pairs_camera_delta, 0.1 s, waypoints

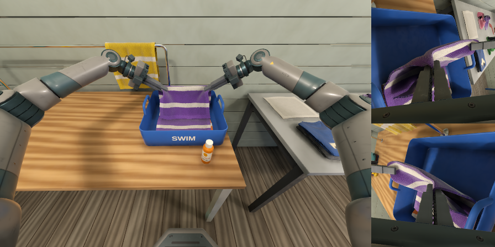R 114 -182 662, -79 33 52, 62 48 63, 3. L -112 -180 659, 78 32 53, 62 -49 -62, 5. Base. Head 0 42. Camera 495, 0 -74 -67

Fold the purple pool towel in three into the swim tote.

R: position x=-3 y=-11 z=+18 rotation rx=-0.6 ry=+1.7 rz=-1.9 grip=-3 | L: position x=-1 y=-10 z=+17 rotation rx=-0.6 ry=-1.7 rz=+1.1 grip=-1 | base forward=+0 left=+0 turn_left=+0.0
